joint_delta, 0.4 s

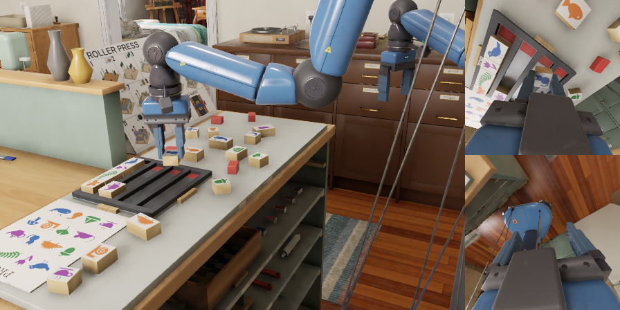R joints 0 -17 130 0 -113 0, 314 -216 106, 0 0 -100, 0 -100 0, 94. L joints 40 9 99 1 -108 -79, 391 473 79, 0 -1 -100, -63 -78 1, 33. Torso joints 793. Base. Camera -480 929 456, 76 -54 -37, -59 -81 -3

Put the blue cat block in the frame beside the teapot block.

R501500500500500499500 L578610335493558183491 B500500500
